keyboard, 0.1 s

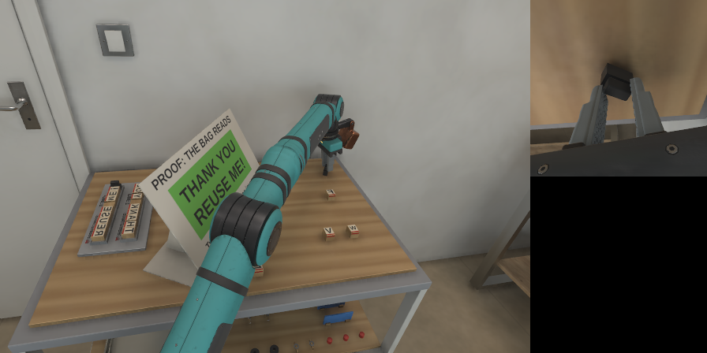R 254 581 952, 16 98 6, -36 0 93, 25. Camera 631, 3 56 83, 100 -5 0

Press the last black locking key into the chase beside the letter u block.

> a1 r10 x11
